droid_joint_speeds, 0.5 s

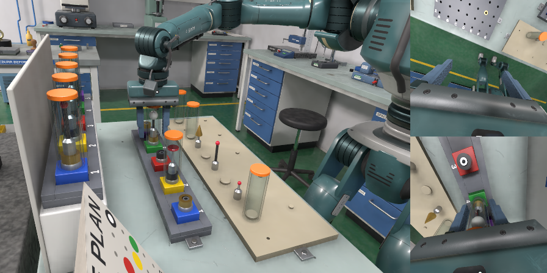R joints 86 42 -101 71 -88 77 131, 556 -298 919, -1 0 -100, 98 -21 -1, 46. L joints -25 130 41 116 126 -82 47, 371 250 1159, 0 0 -100, 0 -100 0, 110. Torso joints 440. Base. Camera 794 304 1213, -49 -76 -42, -86 51 8

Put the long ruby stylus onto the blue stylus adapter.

[0.30, 0.05, 0.12, 0.10, 0.10, 0.36, -0.01, 0.58, 0.00, 0.00, 0.00, 0.00, 0.00, 0.00, 0.00, 0.00, 0.000, 0.000, 0.000, 0.000]
